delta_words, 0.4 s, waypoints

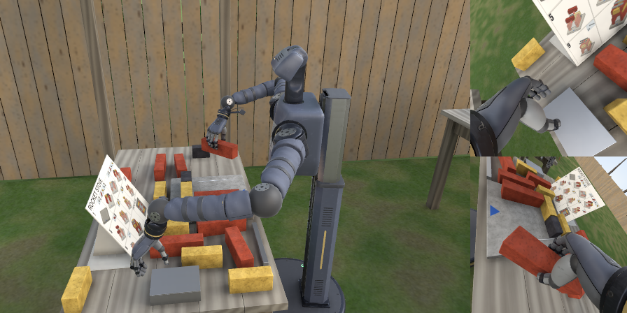R -80 776 1779, 0 100 1, -54 0 -84, 44, tips 17 15 125, 20 74 125, 3 74 126, -12 73 121, -28 72 109. L -255 835 959, 31 95 4, 95 -31 0, 60, tips 15 -10 125, 21 -84 125, 4 -85 125, -13 -85 121, -28 -87 109. Base. Camera 951, 0 43 90, 100 0 0

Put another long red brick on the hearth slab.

R left 10 up 31 near 68 ccw 18 close 15t498533491i500483496m501489497r500496499l501498500 L right 1 near 1 tipaway 0 open 1t500500500i500500500m500500500r500500500l500500500 B500500500
